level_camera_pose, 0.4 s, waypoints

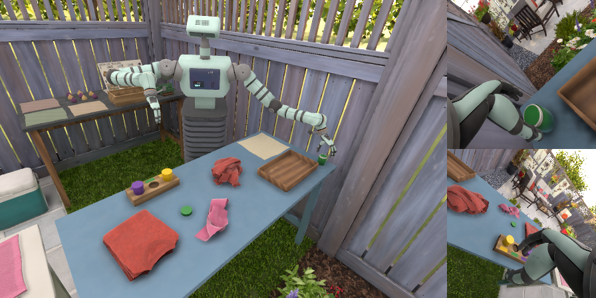R -323 492 1057, 0 100 0, 39 0 -92, 44, tips 12 11 104, 18 67 105, 4 68 105. L 637 694 1107, 0 100 0, -71 0 70, 70, tips 13 2 105, 18 -81 105, 4 -81 105. Base. Camera 775, 2 53 85, 100 -4 0
R419623514500600500539500408044t500500500i500500500m500500500 L659673527500600500429500570070t500500500i500500500m500500500 B500500500

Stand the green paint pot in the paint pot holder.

Rm500499500 L659674527500600500429500570070
